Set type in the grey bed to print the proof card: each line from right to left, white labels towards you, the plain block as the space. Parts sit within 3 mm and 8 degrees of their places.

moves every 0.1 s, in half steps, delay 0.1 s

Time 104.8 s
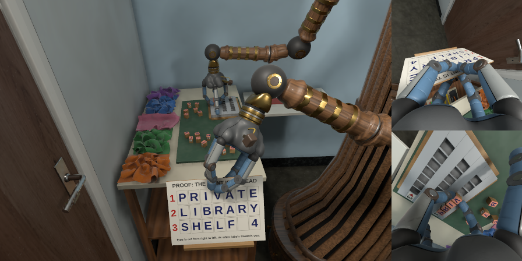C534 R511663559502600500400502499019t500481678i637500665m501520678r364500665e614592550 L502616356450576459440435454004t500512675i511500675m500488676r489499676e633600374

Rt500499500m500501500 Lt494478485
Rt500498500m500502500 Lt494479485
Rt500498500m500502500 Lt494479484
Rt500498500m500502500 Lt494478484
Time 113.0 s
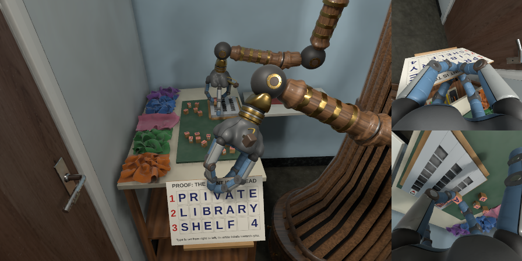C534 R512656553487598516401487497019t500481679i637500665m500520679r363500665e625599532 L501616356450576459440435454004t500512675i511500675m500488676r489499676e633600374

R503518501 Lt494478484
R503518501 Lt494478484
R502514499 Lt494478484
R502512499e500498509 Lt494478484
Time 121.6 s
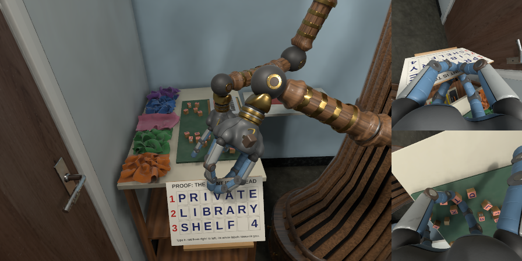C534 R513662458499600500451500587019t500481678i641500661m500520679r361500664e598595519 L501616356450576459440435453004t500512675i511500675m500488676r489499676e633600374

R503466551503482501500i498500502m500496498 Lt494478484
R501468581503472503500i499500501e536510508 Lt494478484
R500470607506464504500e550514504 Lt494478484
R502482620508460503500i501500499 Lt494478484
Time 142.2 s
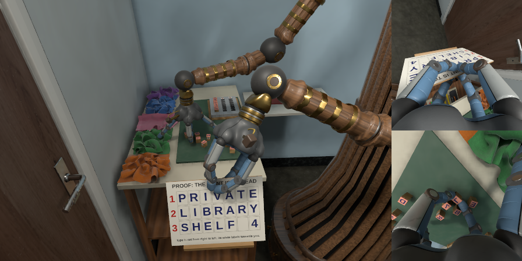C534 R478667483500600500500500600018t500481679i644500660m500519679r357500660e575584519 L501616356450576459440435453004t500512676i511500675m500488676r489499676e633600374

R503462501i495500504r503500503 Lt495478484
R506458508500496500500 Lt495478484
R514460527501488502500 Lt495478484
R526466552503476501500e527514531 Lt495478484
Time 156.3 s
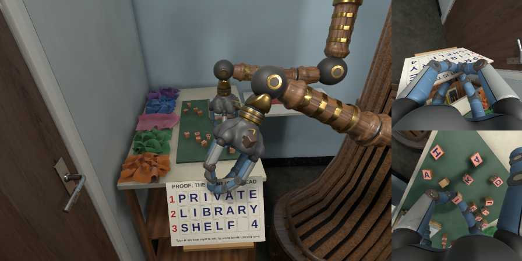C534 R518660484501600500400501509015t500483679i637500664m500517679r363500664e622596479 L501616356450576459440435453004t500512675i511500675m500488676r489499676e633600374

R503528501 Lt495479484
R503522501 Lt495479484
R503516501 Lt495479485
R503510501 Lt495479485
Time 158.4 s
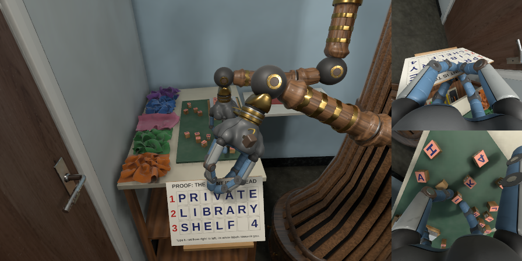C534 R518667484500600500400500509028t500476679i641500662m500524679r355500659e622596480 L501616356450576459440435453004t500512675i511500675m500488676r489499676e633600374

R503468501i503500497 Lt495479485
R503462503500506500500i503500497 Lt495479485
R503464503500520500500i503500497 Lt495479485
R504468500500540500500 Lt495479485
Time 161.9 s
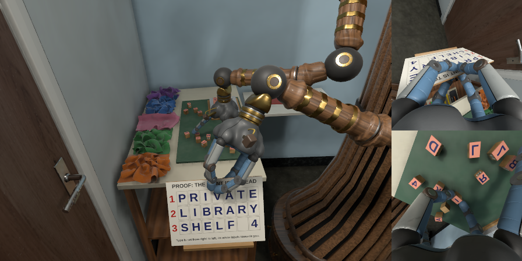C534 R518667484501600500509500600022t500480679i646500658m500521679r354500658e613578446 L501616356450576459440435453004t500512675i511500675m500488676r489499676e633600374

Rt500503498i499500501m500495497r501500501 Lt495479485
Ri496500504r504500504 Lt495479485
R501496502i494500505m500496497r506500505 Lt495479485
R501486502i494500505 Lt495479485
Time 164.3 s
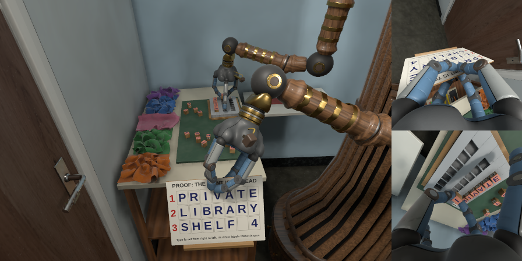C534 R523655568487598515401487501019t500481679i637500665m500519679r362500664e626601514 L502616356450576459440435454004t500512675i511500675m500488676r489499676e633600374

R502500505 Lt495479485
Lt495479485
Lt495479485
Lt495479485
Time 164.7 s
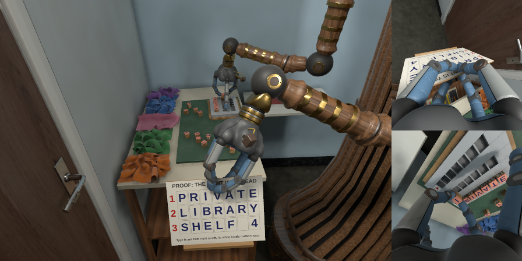C534 R523656570486598515401487498019t500481679i637500665m500519679r362500664e626601514 L501616356450576459440435453004t500512675i511500675m500488676r489499676e633600374

Lt495479485
Lt495479485
Lt495479485
Lt495479485
Lt495479485
R504500498 Lt495479485
R503500497 Lt495479485
Lt495479485
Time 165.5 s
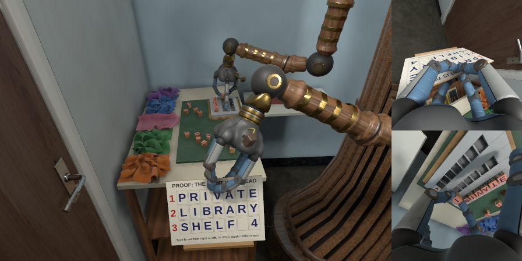C534 R523656570486598515401487498019t500481679i637500665m500519679r362500664e626601514 L501616356450576459440435454004t500512675i511500675m500488676r489499676e633600374

Lt495479485
Lt495479485
Lt495479485
R503504501500498500500 Lt495479485
R503514501501498502500 Lt495479485
R504518500501498502500 Lt495479485r534515470
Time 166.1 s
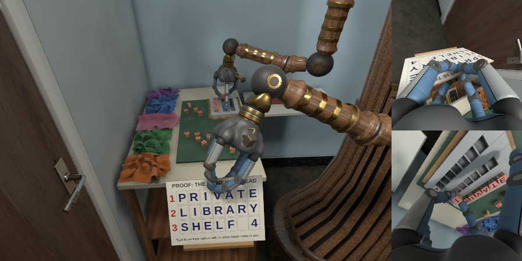C534 R523657570486598516401487497019t500481679i637500665m500519679r362500664e626601513 L501616356450576459440435453004t500512675i511500675m500488676r489499676e633600374

R504516498i499500501m500497499r501500501 Lt495479485
R502514499 Lt495479485
R503510501 Lt495479485
R503506501 Lt495479485
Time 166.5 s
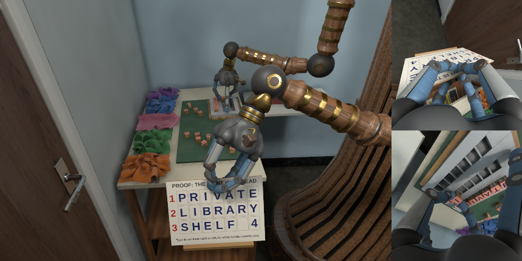C534 R523661569486598516401486496019t500481679i636500665m500520679r363500665e626601511 L501616356450576459440435453004t500512675i511500675m500488676r489499676e633600374

R504502498 Lt495479485
R506500495e504500500 Lt495479485
R507498492e503500497 Lt495479485
R503500497494500496500 Lt495479485
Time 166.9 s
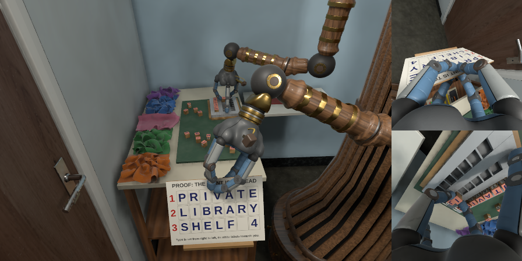C534 R524661569486598516401486496019t500481679i636500665m500520679r363500665e626601510 L501616356450576459440435453004t500512675i511500675m500488676r489499676e633600374

R500502504489500490500 Lt495479485
R498506510484500485500 Lt495479485
R494506511479500483500 Lt495479485
R495504513483500486500 Lt495479485
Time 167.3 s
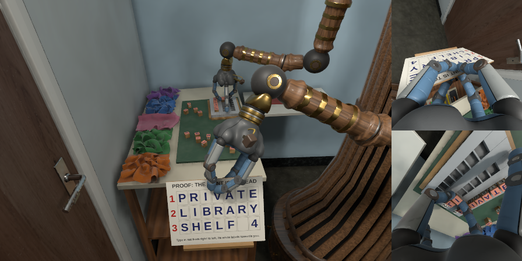C534 R523663569495600505400496497019t500481679i636500665m500520679r363500665e624599530 L501616356450576459440435453004t500512675i511500675m500488676r489499676e633600375

R497504508490500492500 Lt495479485
Lt495479485
R502498499497500499500 Lt495479485
Lt495479485
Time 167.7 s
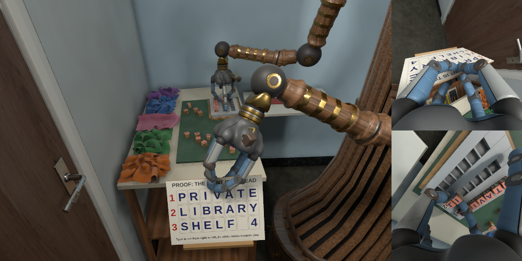C534 R523664570499600501400499497019t500481679i636500665m500520679r363500665e622598537 L501616356450576459440435454004t500512675i511500675m500488676r489499676e633600374

R503498501 Lt495479485
Rt500502499 Lt495479485
Rt500501500m500499500 Lt495479485
Rt500499500m500501500 Lt495479486
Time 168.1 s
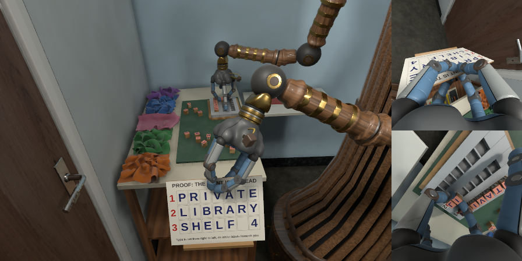C534 R523663570500600500400500497019t500481679i636500665m500520679r363500665e622598538 L501616356450576459440435454004t500512675i511500675m500488676r489499676e633600374

Rt500499500m500501500 Lt495479486
Rt500498500m500502500 Lt495479485
Rt500498500m500503500 Lt495479485
Rt500497500m500504500 Lt495479485
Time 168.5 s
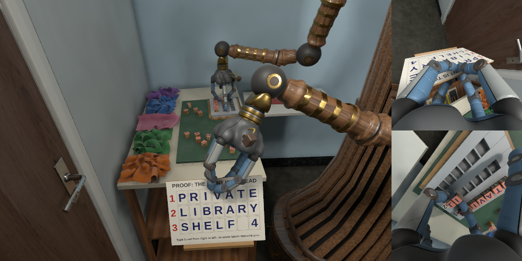C534 R523663570500600500400500498022t500479679i636500665m500521679r363500665e622598538 L502616356450576459440435454004t500512676i511500675m500488676r489499676e633600374

Rm500505500 Lt495479485
Rm500506501 Lt495479485
Lt495479485
Rm500506502 Lt495479485
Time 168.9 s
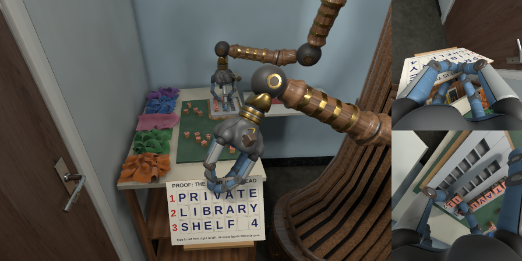C534 R523663570500600500400500498025t500477679i636500665m500522678r363500665e622598538 L502616356450576459440435454004t500512676i511500675m500488676r489499676e633600374

R502492499m500506502 Lt495479485
R502484499m500507503 Lt495479485
R502474499 Lt495479485
R499464498i503500498m500499500r497500498 Lt495479485
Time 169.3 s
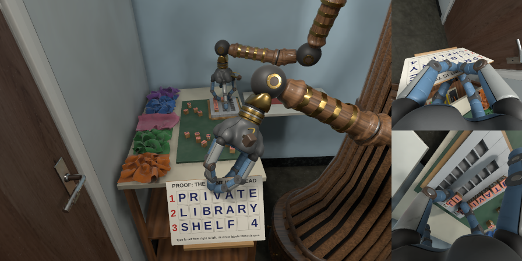C534 R523660570500600500400500497032t500477679i636500665m500528680r363500665e622598538 L501616356450576459440435454004t500512676i511500675m500488676r489499676e633600375

R494466483i506500495m500496499r494500495 Lt495479485
R485474463500498500500i507500494r493500495 Lt495479485
R470484434500494500500i506500495m500497499r494500495 Lt495479485
R456492408500492500500i504500496 Lt495479485r534515471
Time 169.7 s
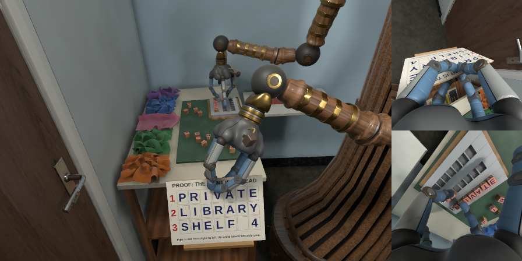C534 R520655565500600500400500497028t500477679i642500661m500525679r357500660e621597538 L502616356450576459440435454004t500512676i511500675m500488676r489499676e633600374

R448498396500492500500i503500498r498500498 Lt495479485
R449500396500492500500 Lt495479485
R450498395499492503500e454486514 Lt495479485
R450498395499492503500e449484514 Lt495479485
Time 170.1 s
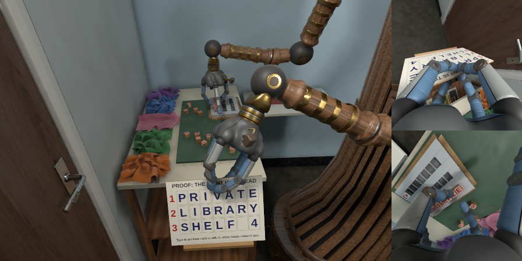C534 R509655542500600501400501490028t500477679i646500657m500524679r355500658e613596539 L501616356450576459440435454004t500512676i511500675m500488676r489499676e633600374

R450498395498492501500e441482511 Lt495479485
R449498393498490501500e433478506 Lt495479485
R448504396499492503500i501500499e429476499 Lt495479485
R448512396497492503500e428474491 Lt495479485
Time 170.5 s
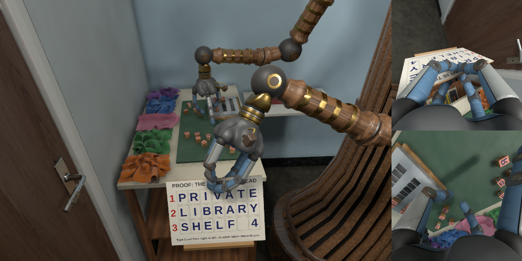C534 R497655519500600501401501484028t500477679i645500658m500524679r354500658e601592541 L501616356450576459440435454004t500512676i511500675m500488676r489499676e633600374

R451516397496492502500 Lt495479485
R454518402498492501500 Lt495479485
R464516426499494503500 Lt495479485
R478512455497496503500i502500498 Lt495479485
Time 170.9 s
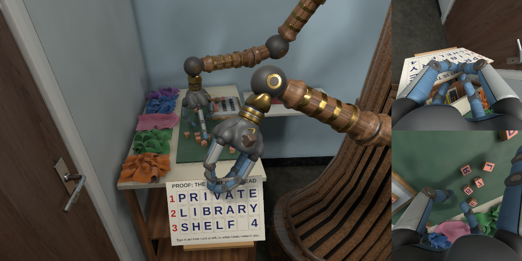C534 R487659497501600501402501478028t500477679i645500659m500524679r354500658e584586538 L501616356450576459440435454004t500512676i511500675m500488676r489499676e633600374

R491506480 Lt495479485
R498502495 Lt495479485
R500500500 Lt495479485
Lt495479485
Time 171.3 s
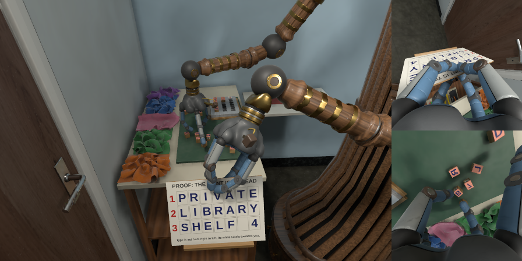C534 R484661493500600500403500477028t500477679i644500659m500524679r354500658e580584535 L502616356450576459440435453004t500512676i511500675m500488676r489499676e633600374

Lt495479485
Lt495479485
Lt495479485
R505506496 Lt495479485
R507516490 Lt495479485
R507522490 Lt495479485
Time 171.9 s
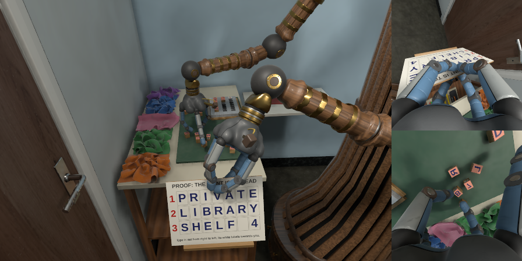C534 R485662492499600500403499477028t500477679i644500659m500524679r354500658e580584534 L501616356450576459440435453004t500512676i511500675m500488676r489499676e633600374

R505522496 Lt495479485
R502518499500500500500 Lt495479485
R503512501 Lt495479485
R503504501 Lt495479485
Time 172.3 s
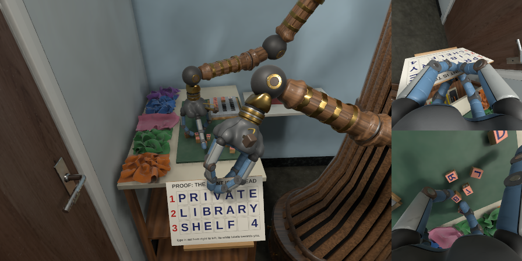C534 R485666491500600500403500477028t500477679i644500659m500524679r354500658e580585533 L501616356450576459440435453004t500512676i511500675m500488676r489499676e633600374

Lt495479485
Lt495479485
Lt495479485
Rt500502500i502500498m500498500 Lt495479485
Rt500506500m500494500 Lt495479485
Lt495479485
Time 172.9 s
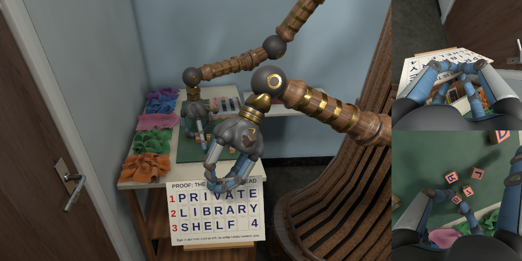C534 R485667491500600500403500477027t500477679i644500660m500524679r354500658e580585533 L501616356450576459440435453004t500512676i511500675m500488676r489499676e633600374

Rt500506500m500494500 Lt495479485
Rt500502499m500497499 Lt495479485m517538466
Rt500503498i501500499m500496497r503500503 Lt495479485
Ri499500500r505500505 Lt495479485
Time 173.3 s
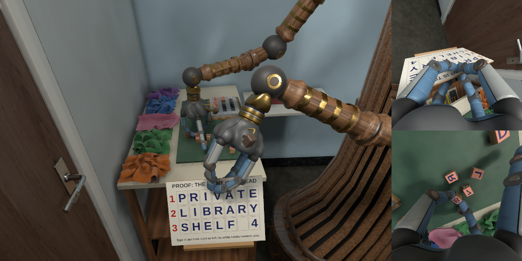C534 R485667491500600500403500477019t500482680i643500660m500520680r354500658e580585533 L501616356450576459440435453004t500512676i511500675m500488676r489499676e633600374

R501492502i499500501r507500505 Lt495479485
R501480502r503500502 Lt495479485
R503466501 Lt495479485
R505458502e492494510 Lt495479485
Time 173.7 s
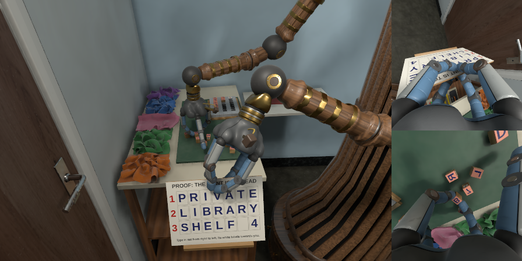C534 R485665491500600500403500477019t500482679i640500663m500520679r363500665e580585533 L501616356450576459440435453004t500512676i511500675m500488676r489499676e633600374

R511458515i499500500r495500496 Lt495479485
R519464533503502501500 Lt495479485
R534468561503506503500 Lt495479485
R548468586506508504500i497500502 Lt495479485
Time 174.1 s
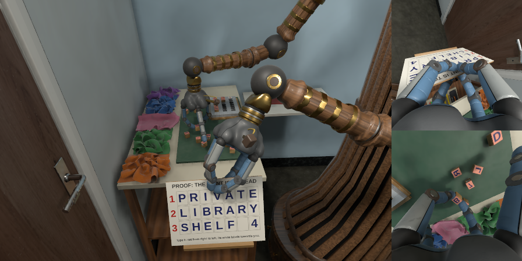C534 R487657494499600501403499478019t500482679i640500663m500520679r363500666e583585536 L501616356450576459439435453004t500512676i511500675m500488676r489499676e633600374

R554478599506508504500 Lt495479485
R556492600506508504500e578528507 Lt495479485
R555500598507508506500e578526498 Lt495479485
R552502595507508506500e573524482 Lt495479485
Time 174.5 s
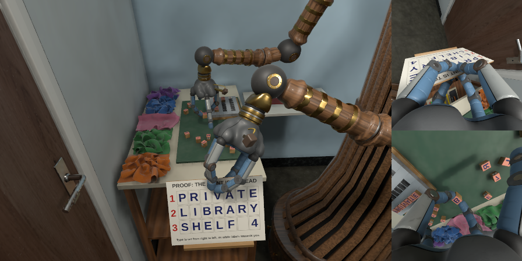C534 R497652515495600504401496484019t500482679i637500664m500520679r362500665e601593539 L502616356450576459440435453004t500512676i511500675m500488676r489499676e633600374

R552500595508510503500e568526452 Lt495479485
R555500596508510503500e562526434 Lt495479485
R557502597509508505500 Lt495479485
R556502600509508505500 Lt495479485
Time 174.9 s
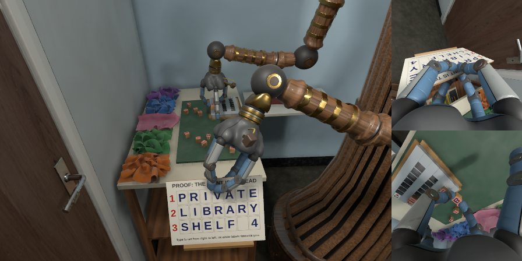C534 R508652536491599508401492490019t500482679i637500664m500520679r362500665e618599528 L501616356450576459440435453004t500512676i511500675m500488676r489499676e633600374

R555506598507510506500 Lt495479485
R552514595507510506500 Lt495479485
R540516574506506504500 Lt495479485
R527514545505504502500 Lt495479485
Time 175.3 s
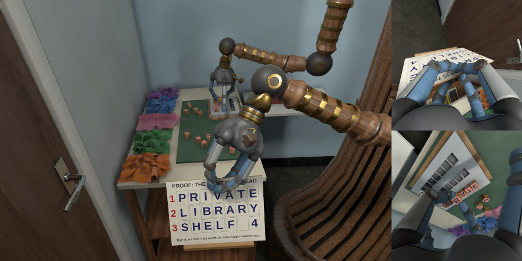C534 R520653557487598513401487496019t500482679i637500665m500520679r362500665e626601513 L502616356450576459440435453004t500512676i511500675m500488676r489499676e633600374

R515510524 Lt495479485
R507504510 Lt495479485
R503500503 Lt495479485
R503500501 Lt495479485
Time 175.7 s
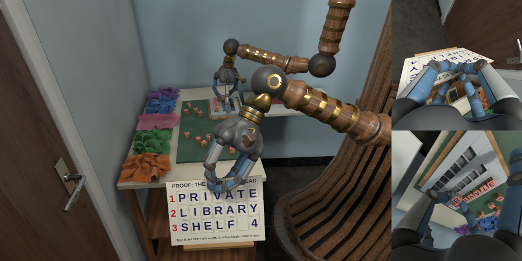C534 R523655564486598515401486497019t500482679i637500665m500520679r362500665e627601510 L501616356450576459440435453004t500512676i511500675m500488676r489499676e633600375

Lt495479485
Lt495479485
Lt495479485
Lt495479485
Lt495479485
R503506501501502497500 Lt495479485
R504514500500502496500m500497499 Lt495479485
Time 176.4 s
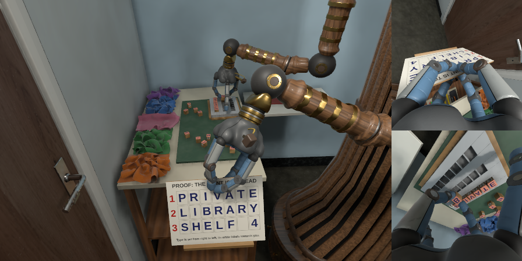C534 R523656564486598515401487498019t500482679i637500665m500520679r362500665e627601510 L501616356450576459440435453004t500512676i511500675m500488676r489499676e633600374

R504518498 Lt495479485
R502516499 Lt495479485
R502514499 Lt495479485
R502510499 Lt495479485
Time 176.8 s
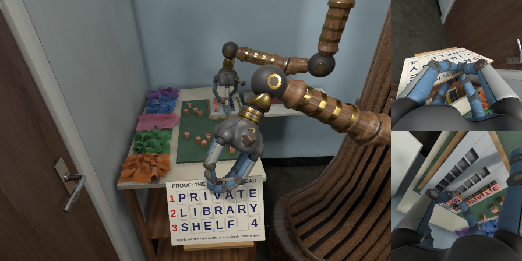C534 R523660564488598515401489498019t500482679i637500665m500520679r362500665e626601511 L501616356450576459440435453004t500512676i511500675m500488676r489499676e633600374

R504506498 Lt495479485
Lt495479485
R505500498 Lt495479485
R506500495 Lt495479485
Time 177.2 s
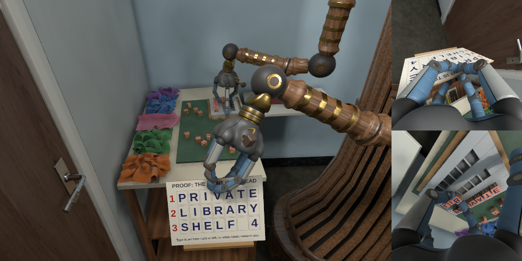C534 R524661563488598515401488498019t500482679i637500665m500520679r362500665e627601510 L501616356450576459440435453004t500512676i511500675m500488676r489499676e633600374

R505500498496500495500 Lt495479485
R501500502491500491500 Lt495479485
R495504509484500485500 Lt495479485
R492508512479500483500 Lt495479484
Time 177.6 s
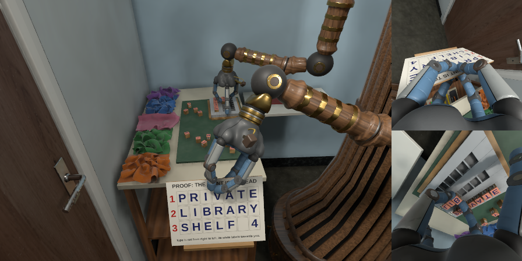C534 R524662563493599511400493499019t500482679i637500665m500521679r362500665e626601514 L502616356450576459440435453004t500512676i511500675m500488676r489499676e633600374

R493506514483500486500e474482602 Lt495479484
R497504508490500492500 Lt495479485
R501500502494500496500 Lt495479485
Lt495479485
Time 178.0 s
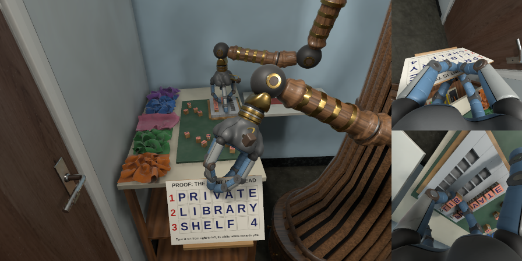C534 R523663565502600500400502499018t500482679i637500665m500520679r362500665e621598534 L501616356450576459440435454004t500512675i511500675m500488676r489499676e633600374

Lt495479485r534516471
Lt495479485
Lt495479485
Rt500501499m500499499r499500499 Lt495479485
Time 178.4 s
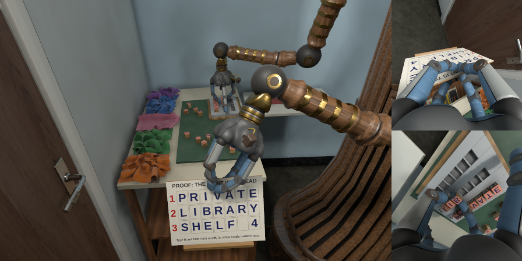C534 R523663564502600500400502499019t500482679i637500665m500520679r362500665e621598534 L501616356450576459440435454004t500512675i511500675m500488676r489499676e633600374

Rt500499500m500501500r499500500 Lt495479485
Rt500499500 Lt495479485
Rt500498500m500502500r499500499 Lt495479485
Rt500498500m500503500r500500501 Lt495479485
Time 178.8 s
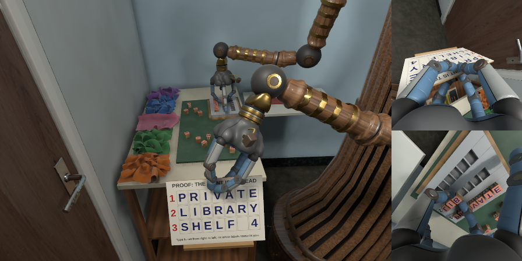C534 R523663564502600500400502499021t500480679i637500665m500521679r362500665e621598534 L502616356450576459440435454004t500512675i511500675m500488676r489499676e633600374

Rt500496500m500505501r499500500 Lt495479485
Rt500497500m500506501r501500501 Lt495479485
Rm500507501r499500500 Lt495479485
Lt495479485
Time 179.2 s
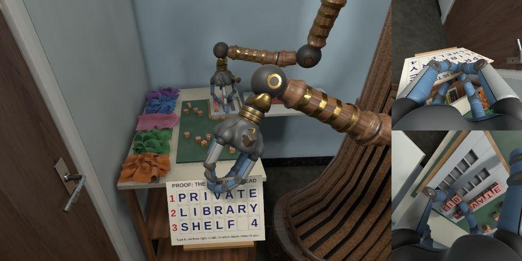C534 R523663564502600500400502499025t500477679i637500665m500522678r362500665e621598534 L502616356450576459440435454004t500512675i511500675m500488676r489499676e633600374

Rm500507502 Lt495479485
R502494499m500508503 Lt495479485
R502486499 Lt495479485
R502476499m500507503 Lt495479485
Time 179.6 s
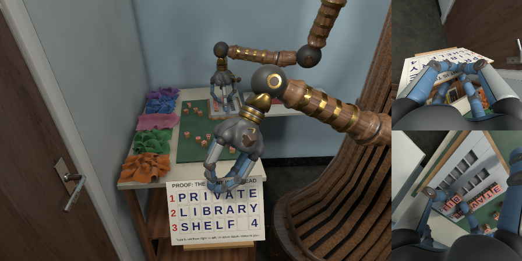C534 R523662564502600500400502499029t500476679i637500665m500525678r362500665e621598534 L501616356450576459440435454004t500512675i511500675m500488676r489499676e633600374

R500466500 Lt495479485
R497466497500512500500i504500497m500497500r496500497 Lt495479485
R490474492500528500500i506500495m500494499r494500495 Lt495479485
R480486485500550500500i507500495r494500495 Lt495479485
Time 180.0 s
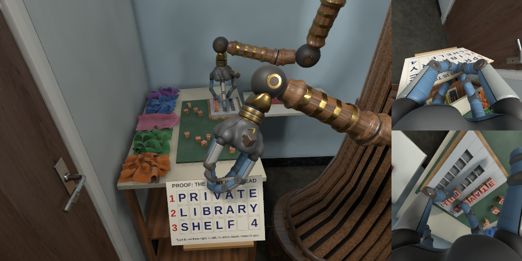C534 R522656564502600500400502506033t500476679i639500663m500529680r360500663e620598535 L502616356450576459440435454004t500512675i511500675m500488676r489499676e633600374

R471494480503570501500i505500496r495500496 Lt495479485
R468498477503580501500i503500497m500498499 Lt495479485
R467498475501582502500r498500498e473492512 Lt495479485
R464498474501584502500i504500496e473492512 Lt495479485
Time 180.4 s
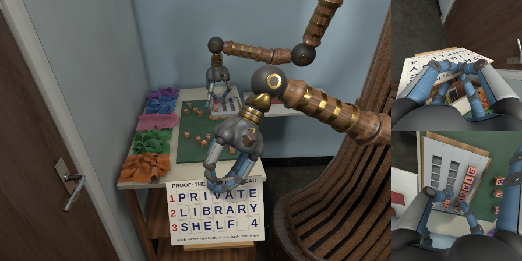C534 R515655560503600500417502556028t500476679i642500661m500524679r356500659e615597536 L501616356450576459440435454004t500512675i511500675m500488676r489499676e633600374

R464498474502586504500i505500496e470492507 Lt495479485
R464498474502586504500r497500497 Lt495479485
R465498476501586502500i504500496 Lt495479485
R464498474501586502500 Lt495479485
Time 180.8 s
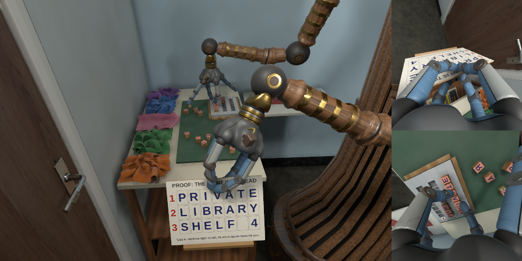C534 R506655554502600500477500597028t500476679i645500658m500524679r357500660e607594538 L502616356450576459440435454004t500512675i511500675m500488676r489499676e633600374

R466498474502586504500i501500499 Lt495479485
R464498474502586504500r496500496 Lt495479485
R464504474500586504500e468490501 Lt495479485
R464510474499586503500 Lt495479485
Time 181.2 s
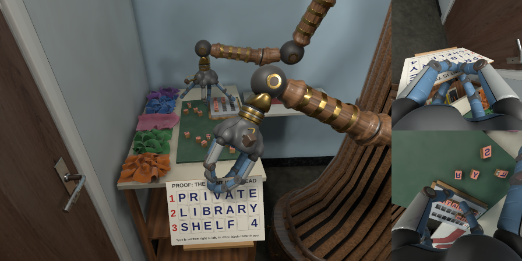C534 R498655549501600500534499594028t500476679i647500657m500524679r357500660e602593537 L501616356450576459440435454004t500512675i511500675m500488676r489499676e633600374

R467516475501586502500 Lt495479485
R467518475501582502500 Lt495479485
R477516482501562502500 Lt495479485
R486512489501538502500 Lt495479485
